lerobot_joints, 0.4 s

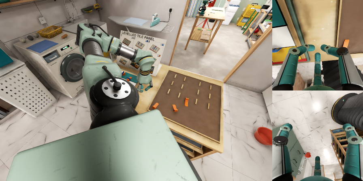R joints -9 101 12 115 -113 107 82, 345 -476 267, 0 0 -100, 0 100 0, 142, tips 0 -82 147, 71 41 147, -71 41 147. L joints 74 100 -101 120 -124 78 -24, 252 514 85, 0 0 -100, 91 -42 0, 19, tips 0 19 145, 15 -9 145, -15 -8 145. Torso joints 492. Base. Head 71 50. Camera 48 73 644, 21 61 -76, 95 -33 0
{"right_j1.pos": -8.8, "right_j2.pos": 101.1, "right_j3.pos": 11.8, "right_j4.pos": 114.6, "right_j5.pos": -112.7, "right_j6.pos": 106.7, "right_j7.pos": 82.5, "right_grip.pos": 100, "right_thumb_x.pos": 0.0, "right_thumb_y.pos": -81.8, "right_thumb_z.pos": 146.7, "right_index_x.pos": 70.7, "right_index_y.pos": 40.8, "right_index_z.pos": 146.7, "right_middle_x.pos": -70.7, "right_middle_y.pos": 40.8, "right_middle_z.pos": 146.7, "left_j1.pos": 73.8, "left_j2.pos": 99.8, "left_j3.pos": -100.5, "left_j4.pos": 120.1, "left_j5.pos": -123.8, "left_j6.pos": 77.9, "left_j7.pos": -24.2, "left_grip.pos": 14, "left_thumb_x.pos": 0.0, "left_thumb_y.pos": 18.6, "left_thumb_z.pos": 145.3, "left_index_x.pos": 15.1, "left_index_y.pos": -8.8, "left_index_z.pos": 144.6, "left_middle_x.pos": -14.7, "left_middle_y.pos": -8.4, "left_middle_z.pos": 144.8, "t1.pos": 492.4, "forward.pos": 0.0, "left.pos": 0.0, "turn_left.pos": 0.0, "pan.pos": 71.0, "tilt.pos": 49.8}

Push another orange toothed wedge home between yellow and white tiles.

{"right_j1.pos": -8.5, "right_j2.pos": 101.0, "right_j3.pos": 11.7, "right_j4.pos": 114.7, "right_j5.pos": -112.8, "right_j6.pos": 106.9, "right_j7.pos": 82.5, "right_grip.pos": 100, "right_thumb_x.pos": 0.0, "right_thumb_y.pos": -81.8, "right_thumb_z.pos": 146.7, "right_index_x.pos": 70.7, "right_index_y.pos": 40.8, "right_index_z.pos": 146.7, "right_middle_x.pos": -70.7, "right_middle_y.pos": 40.8, "right_middle_z.pos": 146.8, "left_j1.pos": 71.1, "left_j2.pos": 87.7, "left_j3.pos": -99.1, "left_j4.pos": 130.7, "left_j5.pos": -133.3, "left_j6.pos": 82.4, "left_j7.pos": -6.2, "left_grip.pos": 10, "left_thumb_x.pos": 0.0, "left_thumb_y.pos": 17.2, "left_thumb_z.pos": 145.5, "left_index_x.pos": 14.4, "left_index_y.pos": -8.7, "left_index_z.pos": 145.2, "left_middle_x.pos": -14.0, "left_middle_y.pos": -8.1, "left_middle_z.pos": 145.4, "t1.pos": 492.4, "forward.pos": -0.2, "left.pos": 0.1, "turn_left.pos": 0.0, "pan.pos": 70.9, "tilt.pos": 49.8}
